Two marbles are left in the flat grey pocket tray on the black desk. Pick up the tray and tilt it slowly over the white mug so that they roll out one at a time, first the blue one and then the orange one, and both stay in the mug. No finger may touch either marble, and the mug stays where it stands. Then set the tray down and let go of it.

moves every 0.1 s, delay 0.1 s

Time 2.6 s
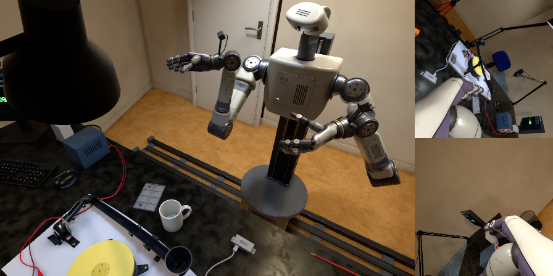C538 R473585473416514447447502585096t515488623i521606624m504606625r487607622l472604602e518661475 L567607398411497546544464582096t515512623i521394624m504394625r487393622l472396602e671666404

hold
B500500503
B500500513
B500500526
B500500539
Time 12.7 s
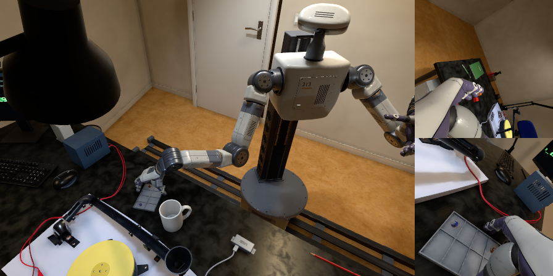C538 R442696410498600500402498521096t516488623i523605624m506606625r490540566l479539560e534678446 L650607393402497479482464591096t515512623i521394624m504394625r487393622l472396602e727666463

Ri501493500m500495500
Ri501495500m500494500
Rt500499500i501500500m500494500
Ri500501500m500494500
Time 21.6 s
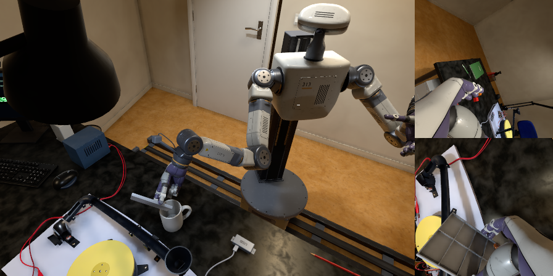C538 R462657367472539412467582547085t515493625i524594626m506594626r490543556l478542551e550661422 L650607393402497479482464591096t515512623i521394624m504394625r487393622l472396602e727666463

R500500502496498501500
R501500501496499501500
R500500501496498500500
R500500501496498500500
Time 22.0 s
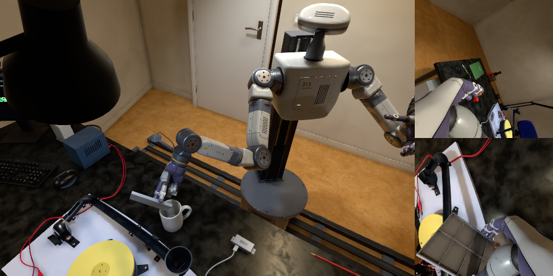C538 R462656368474535410465584542085t515493625i524594626m506594626r490543556l478542551e551662422 L650607393402497479482464591096t515512623i521394624m504394625r487393622l472396602e727666463

R499500502496498500500
R500500502496499501500
R501500502496499500500
R501500501497498500500
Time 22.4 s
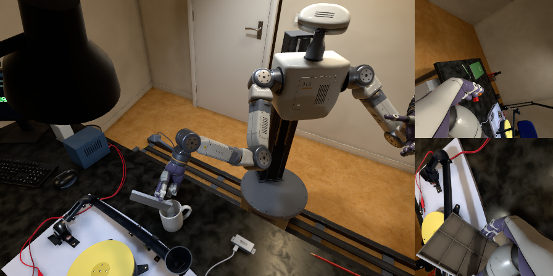C538 R462656368476530408464586537085t515493625i524594626m506594626r490543556l478542551e551663423 L650607393402497479482464591096t515512623i521394624m504394625r487393622l472396602e727666463

R500500501497498500500
hold
hold
hold
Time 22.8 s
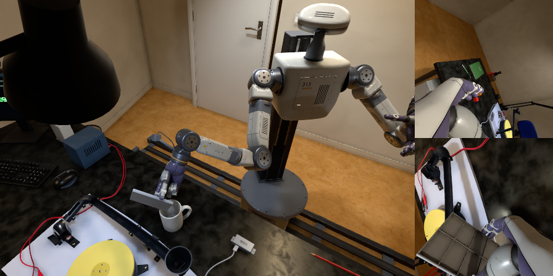C538 R462656368478526406464587533085t515493625i524594626m506594626r490543556l478542551e552664423 L650607393402497479482464591096t515512623i521394624m504394625r487393622l472396602e727666463

hold
R500500500
hold
Rt499518503m501490500
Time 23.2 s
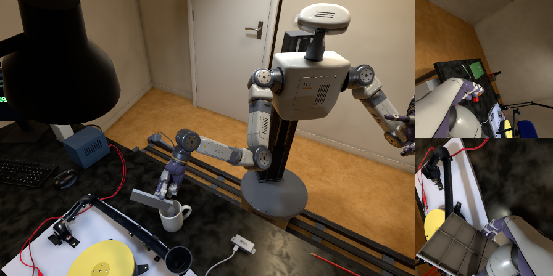C538 R462656368478526406464587533085t515493625i524594626m506594626r490543556l478542551e552664423 L650607393402497479482464591096t515512623i521394624m504394625r487393622l472396602e727666463

hold
hold
hold
hold
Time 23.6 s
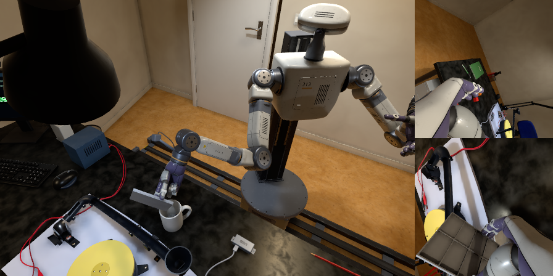C538 R462656368478526406464587533085t514494625i524594626m507594626r490543556l478542551e552664423 L650607393402497479482464591096t515512623i521394624m504394625r487393622l472396602e727666463

R498499505502499499500
R496498511505496498500
R493497520510493497500e481492497
R492497525513491497500e479486494
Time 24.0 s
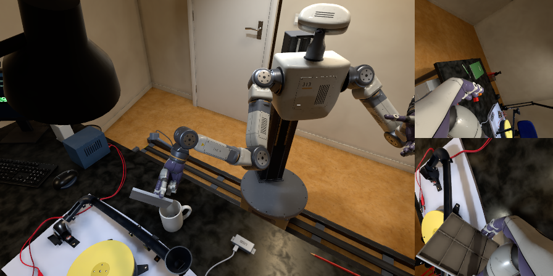C538 R461656371481530407464586535085t514494625i524594626m507594626r490543556l478542551e550663423 L650608393402497479482464591096t515512623i521394624m504394625r487393622l472396602e727666463

R490498528515490497500e477482492
R490500528516489497500t501518503e477482494
R490502527517488498500e477484496
R490503526517488499500e478487499
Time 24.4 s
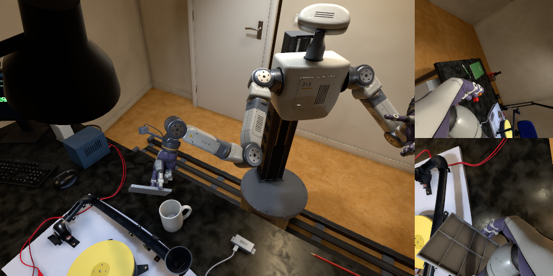C538 R458656382495549413462580547085t514494625i524594626m507594626r490543556l478542551e542658421 L650607393402497479482464591096t515512623i521394624m504394625r487393622l472396602e727666463

R490506524517488500500e481490500
R490508522517488501500e484492501
R490510520517487502500e487494502
R491511519516487503500e490496502
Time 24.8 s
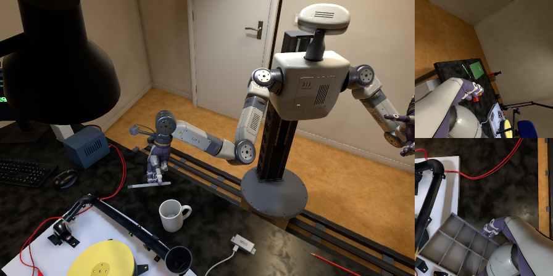C538 R455660392509567427453568556085t515494625i524594626m507594626r490543556l478542551e534653421 L650607393402497479482464591096t515512623i521394624m504394625r487393622l472396602e727666463

R491512518516487504500e493499502
R492513516516488505500t502518503m499490500e497501502
R492513515516488506500e499503502
R492514514515487507500e502505502
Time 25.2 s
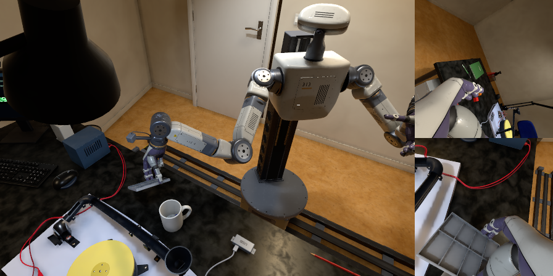C538 R452665399516582445439552560085t516494625i524594626m506594626r490543556l478542551e531653422 L650607393402497479482464591096t515512623i521394624m504394625r487393622l472396602e727666463

R493516512514487507500e505507502
R494516510513487508500e508508502
R494517509513487509500e508514506
R494517509513486510500t499518502m500490499
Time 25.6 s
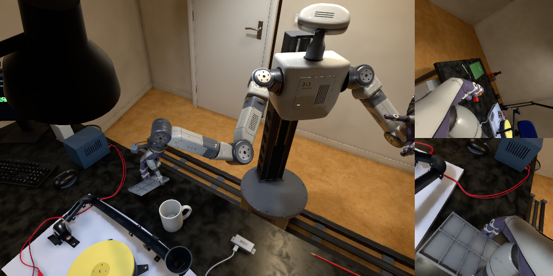C538 R449671405516592464425535556085t516494625i524594626m506594626r490543556l478542551e533655423 L650607393402497479482464591096t515512623i521394624m504394625r487393622l472396602e727666463

R494517508512486510500
R495517507511487510500
R496518506511487511500
R496518505510486511500
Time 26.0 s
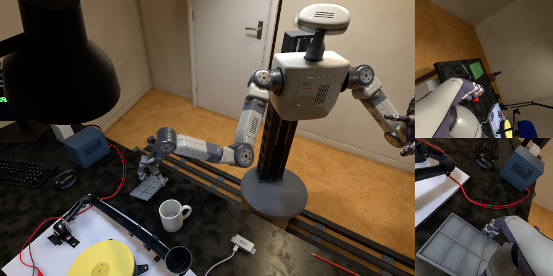C538 R446678408508598482412515545085t516493624i524594626m506594626r490543556l478542551e535663428 L650607393402497479482464591096t515512623i521394624m504394625r487393622l472396602e727666463

R495518504508486510500e504525524
R495519503507487508500e501523525
R495521503506488505500
R495523502505490502500
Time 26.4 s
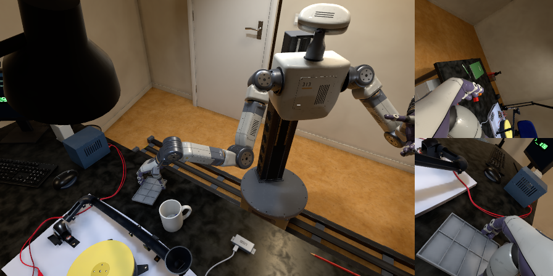C538 R444686410498600494404500529085t516493624i524594626m506594626r490543556l478542551e537672436 L650607393402497479482464591096t515512623i521394624m504394625r487393622l472396602e727666463

R496523501503493501500
R497521499
R498516499
R498511499
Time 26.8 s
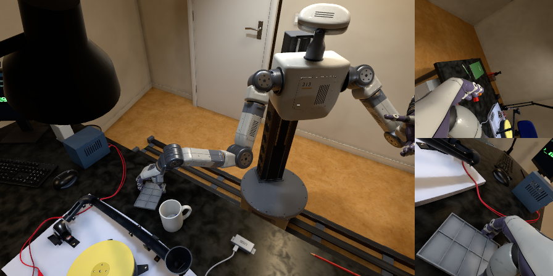C538 R442694411497600497402497521085t516493624i524594626m506594626r490543556l478542551e537676441 L650607393402497479482464591096t515512623i521394624m504394625r487393622l472396602e727666463

R499506500
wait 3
Rt499509502i500495500m500496500
R500501500500500499500t500501500i500501500m500500501
R500500500t500498500i500502500m500502500
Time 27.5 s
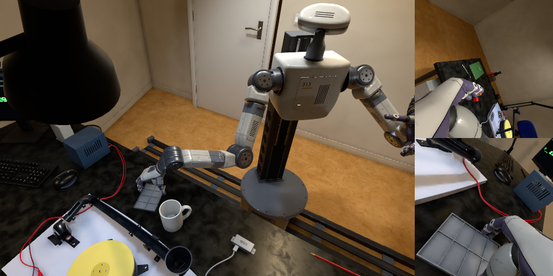C538 R442696411496600497402497521086t515493624i524593626m506593626r490543556l478542551e538677442 L650607393402497479482464591096t515512623i521394624m504394625r487393622l472396602e727666463

Rt500497499i500504500m500505500
R500499500t500496499i500509499m500513500r500499502l500499501
R500498500i500509499m500514499r500500504l501498505
R500495500t500499500i500506499m500512499r500499504l500499504
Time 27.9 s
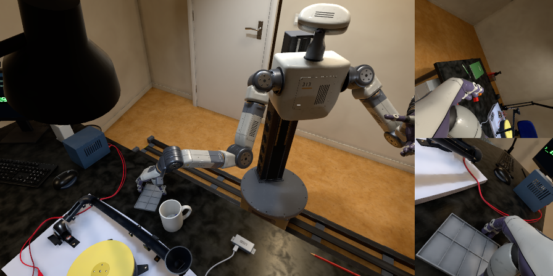C538 R442696411497600497402498521095t515489623i524599626m506599626r490543556l478541551e538677442 L650608393402497479482464591096t515512623i521394624m504394625r487393622l472396602e727666463

R500491500i500502499m500502499r500497504l501498504
R500483500500500501500m500498500r500498504l500499504
R501476499501500503500r500498504l501499504
R505468498502500507500r500500502
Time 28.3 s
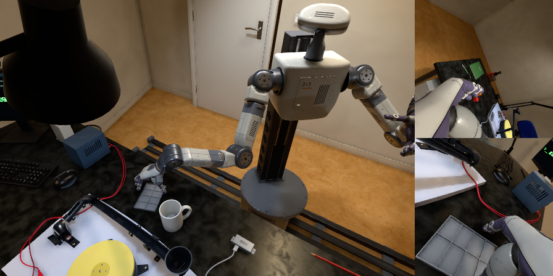C538 R442692411497600497402498521096t515488623i524602625m506608625r490540562l478539556e537676441 L650607393402497479482464591096t515512623i521394624m504394625r487393622l472396602e727666463

R511463497504500511500r500500502
R519461496505500513500l500500501
R525461494505501514500r500500502
R531466493504501513500e516508505
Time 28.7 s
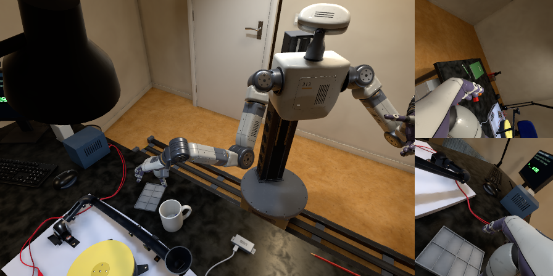C538 R445679410484599502403484521096t515488623i524601626m506607625r490540565l479539559e540676440 L650607393402497479482464591096t515512623i521394624m504394625r487393622l472396602e727666463

R533473492504500511500e509511512
R528482494503500508500e505510512
R520490495502500505500
R511496497
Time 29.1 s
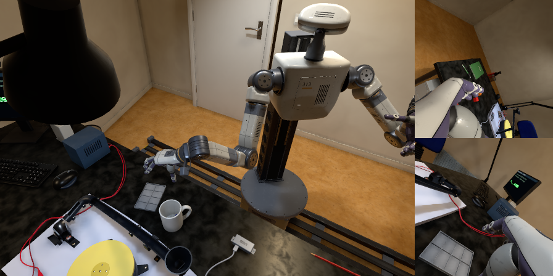C538 R457667407469595506407468520096t515488623i524601626m506607625r490540566l479539560e544680443 L650608393402496479482464591096t515512623i521394624m504394625r487393622l472396602e727666463

hold
hold
R499500501
hold
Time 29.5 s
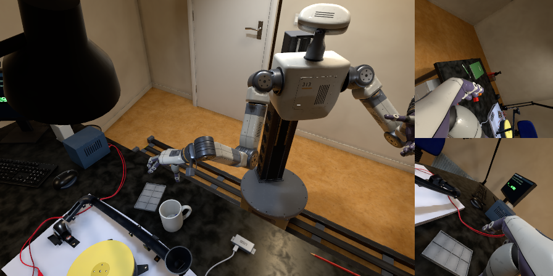C538 R459666407467594507408466520096t515488623i524601626m506607625r490540566l479539560e545680443 L650607393402497479482464591096t515512623i521394624m504394625r487393622l472396602e727666463

hold
hold
hold
hold
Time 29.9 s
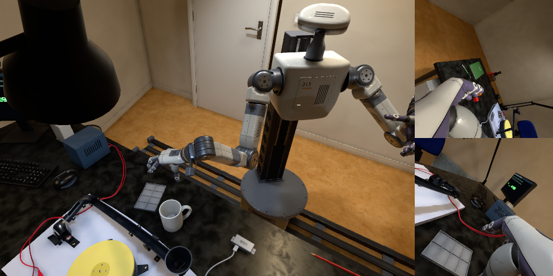C538 R459666407467594507408467520096t515488623i524601626m506607625r490540566l479539560e545680443 L650607393402497479482464591096t515512623i521394624m504394625r487393622l472396602e727666463

hold
hold
hold
hold
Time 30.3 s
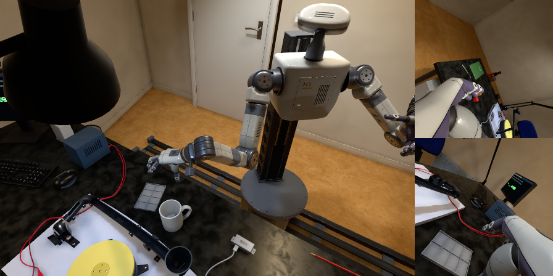C538 R459666407467594507408467520096t515488623i524601626m506607625r490540566l479539560e545680443 L650607393402497479482464591096t515512623i521394624m504394625r487393622l472396602e727666463

done
